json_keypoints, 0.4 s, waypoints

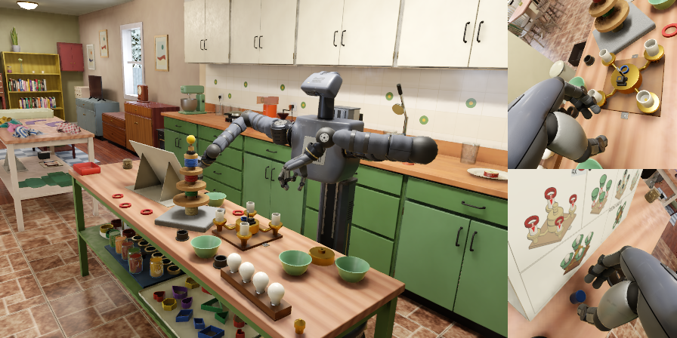R 297 -617 55, 0 0 -100, 26 -97 0, 30, tips 15 24 125, 23 69 125, 6 69 125, -10 40 66, -21 39 60. L 417 119 247, 1 0 -100, -53 84 -1, 31, tips 15 -24 124, 24 -70 126, 7 -70 125, -10 -40 66, -21 -39 59. Base. Camera 1496 921 663, -71 -66 -26, -69 73 3
{"right": {"points": [297.6, -617.8, 175.2, 290.8, -593.4, 55.2, 303.8, -641.5, 55.1], "thumb": [14.6, 24.2, 124.5], "index": [23.4, 69.3, 125.1], "middle": [6.5, 68.9, 124.9], "ring": [-10.0, 40.4, 66.0], "little": [-21.3, 39.2, 59.6]}, "left": {"points": [416.3, 119.6, 366.7, 403.2, 140.9, 246.6, 430.7, 97.5, 246.9], "thumb": [14.9, -23.6, 124.5], "index": [23.7, -70.0, 125.7], "middle": [6.6, -70.1, 124.9], "ring": [-10.2, -40.3, 66.0], "little": [-21.0, -39.0, 59.4]}, "base": [0.0, 0.0, 0.000]}

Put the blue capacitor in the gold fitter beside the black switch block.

{"right": {"points": [297.7, -617.9, 161.4, 290.7, -593.6, 41.4, 303.7, -642.0, 41.4], "thumb": [14.5, 23.9, 124.6], "index": [23.4, 69.5, 125.1], "middle": [6.5, 69.1, 124.9], "little": [-21.1, 39.2, 59.7]}, "left": {"points": [416.0, 119.9, 366.7, 402.9, 141.3, 246.5, 430.4, 97.8, 246.8], "thumb": [14.9, -23.7, 124.5], "index": [23.6, -70.1, 125.7], "middle": [6.5, -70.2, 124.9], "ring": [-10.3, -40.2, 65.7], "little": [-21.4, -39.0, 58.8]}}
